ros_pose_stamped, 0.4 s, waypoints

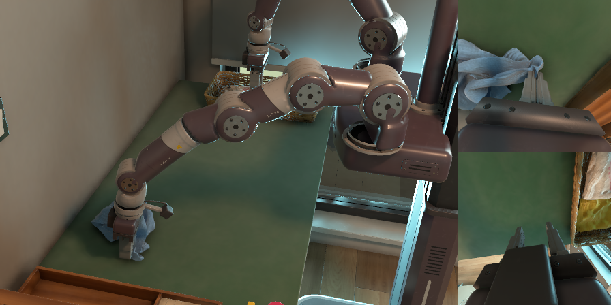R 414 -311 965, 1 -1 -100, 0 -100 1, 46. L 599 343 799, 12 5 -99, -14 99 3, 5. Base. Camera 127 1312 1744, 19 -83 -53, -97 -24 2
right_pose: {position: {x: 0.4140, y: -0.3107, z: 0.9651}, orientation: {x: 1.000, y: 0.002, z: 0.003, w: 0.004}}
right_gripper: {position: 0.0460}
left_pose: {position: {x: 0.5987, y: 0.3431, z: 0.7987}, orientation: {x: -0.069, y: 0.996, z: 0.018, w: 0.062}}
left_gripper: {position: 0.0050}
base: {forward: 0.0000, left: 0.0000, turn_left: 0.000}

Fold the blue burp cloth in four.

right_pose: {position: {x: 0.4142, y: -0.3106, z: 0.9650}, orientation: {x: 1.000, y: 0.002, z: 0.003, w: 0.004}}
left_pose: {position: {x: 0.5923, y: 0.3378, z: 0.8336}, orientation: {x: -0.063, y: 0.996, z: 0.012, w: 0.061}}
left_gripper: {position: 0.0000}
